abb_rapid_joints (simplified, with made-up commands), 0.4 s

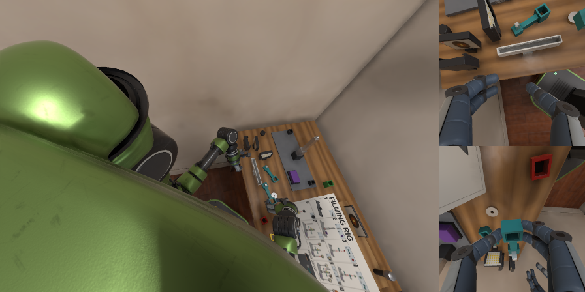R joints -24 -36 118 -32 -46 -98, 321 -128 106, 23 34 -91, -83 56 0, 26, tips 0 -21 144, 12 22 146, -12 22 146. L joints -1 -10 104 35 -110 29, 405 121 112, 32 -26 -91, -84 -52 -15, 46, tips 0 32 145, 12 -30 146, -12 -30 146. Torso joints 757. Base. Camera 81 36 962, 35 25 -90, 58 -81 0
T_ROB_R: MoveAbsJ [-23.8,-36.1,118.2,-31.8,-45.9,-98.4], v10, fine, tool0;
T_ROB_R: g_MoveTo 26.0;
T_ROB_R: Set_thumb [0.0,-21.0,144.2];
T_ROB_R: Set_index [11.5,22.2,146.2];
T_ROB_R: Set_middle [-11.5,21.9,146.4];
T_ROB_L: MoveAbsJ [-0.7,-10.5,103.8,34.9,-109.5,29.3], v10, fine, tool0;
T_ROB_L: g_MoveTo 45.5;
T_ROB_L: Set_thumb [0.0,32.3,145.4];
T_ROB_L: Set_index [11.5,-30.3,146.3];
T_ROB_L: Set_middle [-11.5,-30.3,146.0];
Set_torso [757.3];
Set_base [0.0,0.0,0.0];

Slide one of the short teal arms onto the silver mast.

T_ROB_R: MoveAbsJ [-16.3,-25.5,126.5,-21.5,-60.5,-115.0], v300, fine, tool0;
T_ROB_R: g_MoveTo 11.0;
T_ROB_R: Set_thumb [0.0,2.9,134.3];
T_ROB_R: Set_index [11.5,1.3,138.3];
T_ROB_R: Set_middle [-11.5,1.0,138.4];
T_ROB_L: g_MoveTo 45.4;
T_ROB_L: Set_index [11.5,-30.5,146.2];
T_ROB_L: Set_middle [-11.5,-30.4,146.0];
Set_base [0.0,-0.1,0.0];
